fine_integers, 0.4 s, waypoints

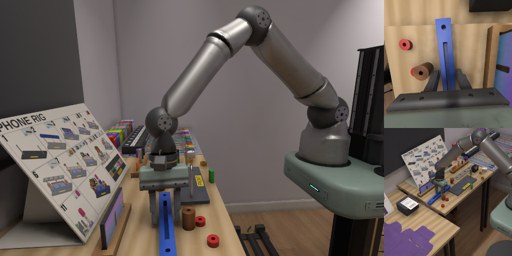R 571 195 822, -2 17 -98, 100 6 0, 42. Base. Camera 548 654 1129, -9 -98 -20, -100 9 -1
57051,19538,82151,-20587,-21911,-1743,4227,0,0,0

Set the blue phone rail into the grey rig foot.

57032,19528,81709,-20593,-21919,-1756,4227,2,9,0
